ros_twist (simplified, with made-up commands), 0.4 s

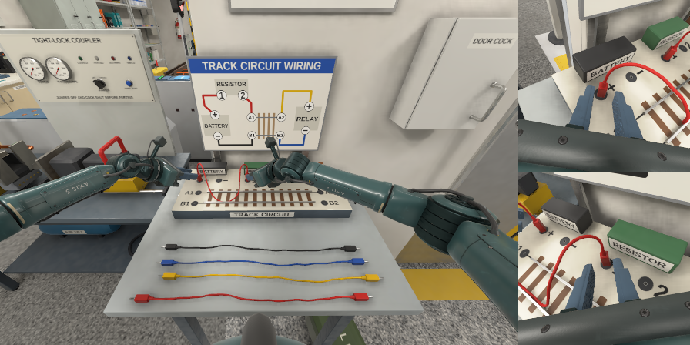R 649 18 908, 62 53 -58, 67 -75 3, 26. L 654 233 906, 62 -51 -59, -66 -75 -4, 26. Base. Head 0 37. Camera 116 0 1319, 80 0 -60, 0 -100 0

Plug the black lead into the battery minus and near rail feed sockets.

right_twist: {linear: {x: -0.119, y: -0.072, z: 0.087}, angular: {x: -0.58, y: 0.27, z: 0.26}}
right_gripper: {position: 0.026}
left_twist: {linear: {x: -0.088, y: 0.033, z: 0.071}, angular: {x: 0.55, y: 0.26, z: -0.27}}
left_gripper: {position: 0.026}
cmd_vel: {linear: {x: 0.000, y: 0.000}, angular: {z: 0.000}}
head: {pan: 0.00, tilt: 0.00}
